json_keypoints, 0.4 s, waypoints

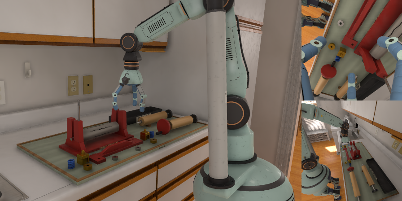R 345 137 184, -1 0 -100, 100 0 -1, 104, tips 0 -60 147, 52 30 147, -52 29 147. Base. Camera -379 868 426, 63 -75 -21, -76 -65 4
{"arm": {"points": [345.9, 137.8, 304.2, 283.2, 137.1, 184.7, 406.8, 137.5, 183.7], "thumb": [0.0, -59.9, 147.0], "index": [51.9, 30.1, 147.0], "middle": [-51.8, 29.4, 146.8]}, "base": [0.0, 0.0, 0.000]}

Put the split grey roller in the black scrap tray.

{"arm": {"points": [468.5, 195.9, 278.3, 406.4, 195.4, 158.4, 529.9, 196.8, 158.1], "thumb": [0.0, -60.3, 147.3], "index": [52.1, 30.3, 147.0], "middle": [-52.2, 29.6, 146.8]}}
